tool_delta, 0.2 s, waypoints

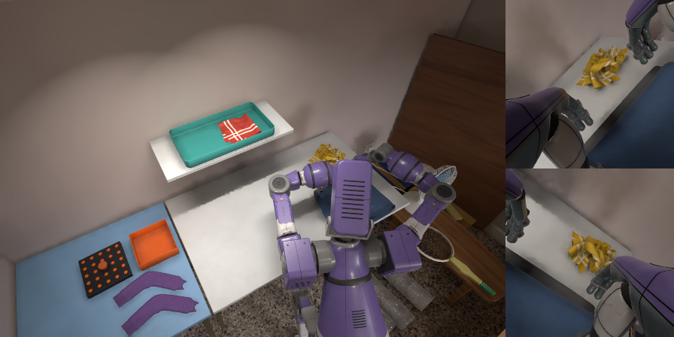R 511 1226 1080, 4 100 -8, -46 9 88, 60, tips 15 9 124, 21 84 125, 4 84 125, -12 85 122. L 356 1226 999, 1 100 -8, 21 -8 -98, 60, tips 15 -9 124, 21 -84 126, 4 -84 126, -13 -85 121. Base. Camera 1329, -3 74 67, 100 3 0

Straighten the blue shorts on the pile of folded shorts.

R500505528502500500499t500500500i500499500m500500500r500500500 L500496528499500497501t500500500i500500500m500500500r500500500 B500500500
